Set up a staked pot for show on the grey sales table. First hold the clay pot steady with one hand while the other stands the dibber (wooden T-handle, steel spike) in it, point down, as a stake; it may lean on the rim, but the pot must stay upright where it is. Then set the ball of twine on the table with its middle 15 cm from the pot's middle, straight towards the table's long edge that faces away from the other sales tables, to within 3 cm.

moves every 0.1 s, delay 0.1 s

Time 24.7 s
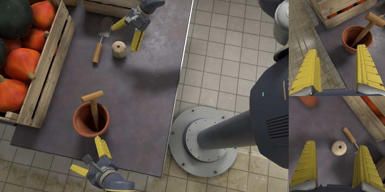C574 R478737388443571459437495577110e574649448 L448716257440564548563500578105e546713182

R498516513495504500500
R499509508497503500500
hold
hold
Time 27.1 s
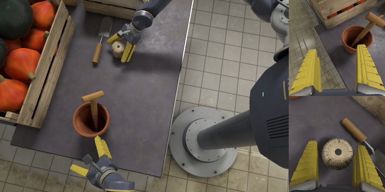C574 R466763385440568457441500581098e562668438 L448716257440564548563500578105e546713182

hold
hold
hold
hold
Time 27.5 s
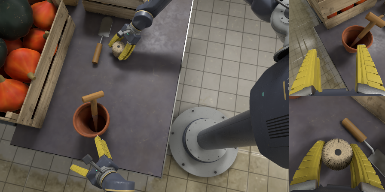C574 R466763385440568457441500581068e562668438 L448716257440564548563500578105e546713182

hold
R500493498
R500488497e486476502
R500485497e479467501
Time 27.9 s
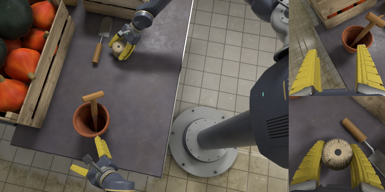C574 R466762384440567457441500581068e562667439 L448716257440564548563500578105e546713182

R501488491e475466497
R502492489500501499500e470468492
R501495489500502499500e472473490
R502497490500502499500
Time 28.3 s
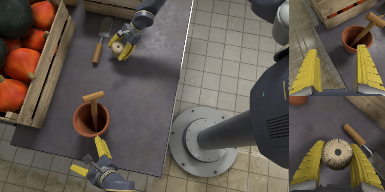C574 R466757381440567457442500581068e552653437 L448716257440564548563500578105e546713182

R502498489501502500500
R502497488501502500500
R501496488
R503497479500503500500
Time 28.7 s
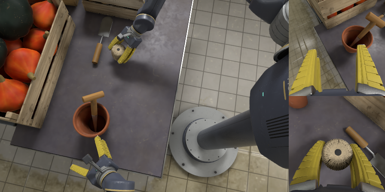C574 R467755377439568459444499583068e543646433 L448716257440564548563500578105e546713182

R504499462500506500500e474495480
R505500451500507500500e473504477
R508501448500508500500e479514479
R508500448500508500490e485522482
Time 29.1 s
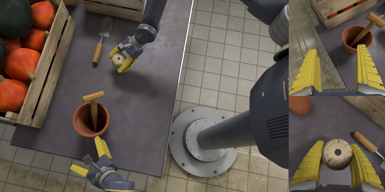C574 R468755362436568464450499587068e533644426 L448716257440564548563500578105e546713182

R508500447500508500500e489529482
R507500448499508500500e492535481
R507500448499508500500e490537477
R507500449500508500500
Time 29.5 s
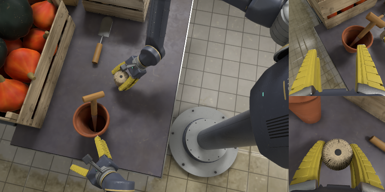C574 R471755337432568473463500593068e526660415 L448716257440564548563500578105e546713182

R507500448500508500500
R506500447500508500500
R506500448500508500500
R507500448500508500500
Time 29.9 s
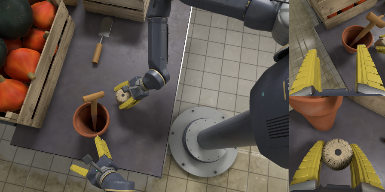C574 R474755318429568480472500596068e520669402 L448716257440564548563500578105e546713182

R507500448500508501500e486527450
R507500449500507501500e489525448
R506500452500507500500e493524450
R505505463500506500500e498521460
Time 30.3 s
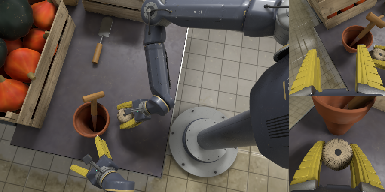C574 R476755295427568488483499599068e514680381 L448716257440564548563500578105e546713182

R503515478
R501519492
R501517499
R500510500500500500534
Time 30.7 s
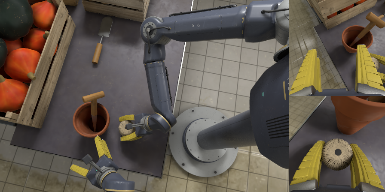C574 R478760285427568492489499599068e514688369 L448716257440564548563500578105e546713182

R500505500
R500501500
hold
hold
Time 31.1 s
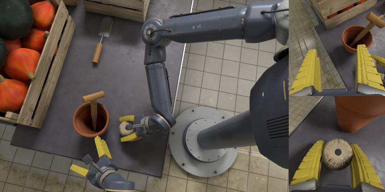C574 R478763285427568492489499599076e514689368 L448716257440564548563500578105e546713182

hold
hold
hold
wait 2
R507492501
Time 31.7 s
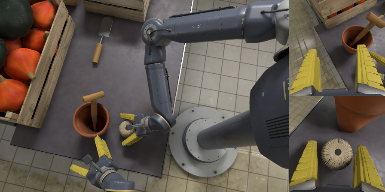C574 R478763285427568492489499599105e514689368 L448716257440564548563500578105e546713182

R514483502
R522473503
R527465503
R529461503e502499508
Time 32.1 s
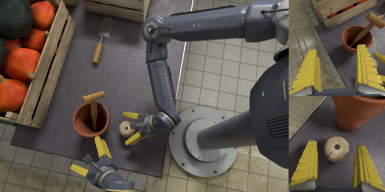C574 R483756285427568492489499599105e515689371 L448716257440564548563500578105e546713182

R527459503e501500505
R523462502e502502503
R520467502e503504501
R515475501
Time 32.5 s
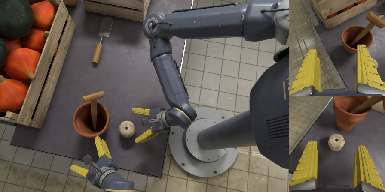C574 R496738287427568492488500599105e516689374 L448716257440564548563500578105e546713182

R510482501
R505491500
R501497500
hold
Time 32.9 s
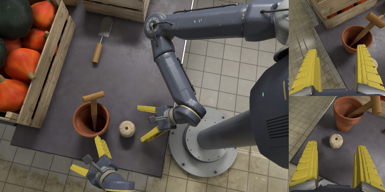C574 R499731287427568492489499599105e517690374 L448716257440564548563500578105e546713182

hold
hold
hold
hold
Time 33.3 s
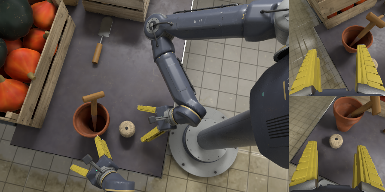C574 R499731287427568492489499599105e517690374 L448716257440564548563500578105e546713182

hold
hold
hold
hold
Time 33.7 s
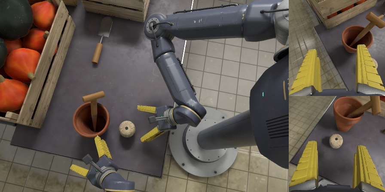C574 R499731287427568492489499599105e517690374 L448716257440564548563500578105e546713182

done
